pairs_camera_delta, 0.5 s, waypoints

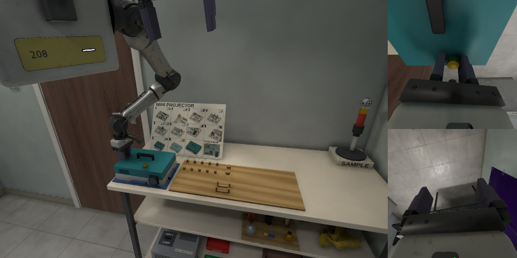R -22 -178 371, 16 86 48, 96 -3 -27, 94. L -346 133 1057, 4 91 41, -45 39 -81, 30. Base. Camera 640, -4 -91 -41

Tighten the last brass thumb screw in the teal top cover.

R: position x=+0 y=+0 z=+0 | L: position x=+1 y=+0 z=+0 rotation rx=-2.4 ry=-53.0 rz=-24.2 | base forward=+0 left=+0 turn_left=+0.0
